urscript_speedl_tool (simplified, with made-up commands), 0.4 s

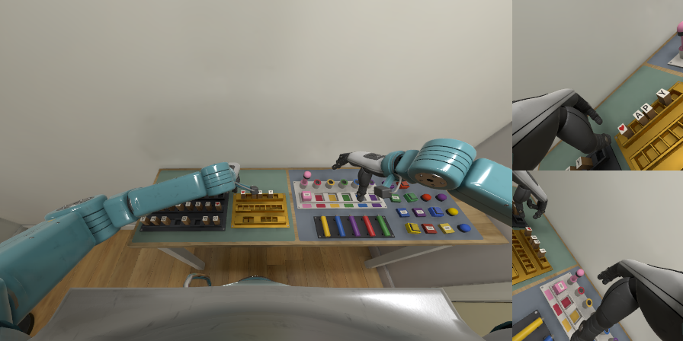R 272 423 283, 0 100 0, -29 0 96, 96, tips 15 -12 123, 21 106 124, 4 106 125. L -74 525 332, 0 100 0, 0 0 -100, 12, tips 15 -28 124, 16 -66 126, 6 -43 71. Base. Head 0 53. Camera 625, 0 80 61, 100 0 0

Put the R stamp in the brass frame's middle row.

right: speedl(in_tool([0.000, 0.000, 0.000, 0.00, 0.00, 0.00]), a=5)
right: rq_move(0)
right: set_thumb([0.000, 0.000, 0.000])
right: set_index([0.000, 0.000, 0.000])
right: set_middle([0.000, 0.000, 0.000])
left: speedl(in_tool([-0.233, -0.006, 0.011, 0.00, 0.00, 0.00]), a=5)
left: rq_move(225)
left: set_thumb([0.000, 0.000, 0.000])
left: set_index([0.001, 0.003, -0.002])
left: set_middle([0.001, 0.000, 0.006])
set_base([0.000, 0.000, 0.000])
set_head([0.00, 0.00])
